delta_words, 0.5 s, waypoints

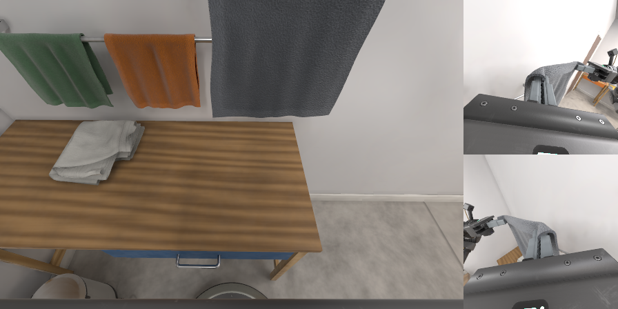R 203 -80 378, -74 3 67, 67 3 74, 3. L -29 -80 379, 75 2 67, 67 -2 -75, 3. Base. Head 0 52. Camera 1519, 0 79 61, 100 0 0

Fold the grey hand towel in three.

R right 0 close 1 L right 0 tipaway 0 close 1 B500500500
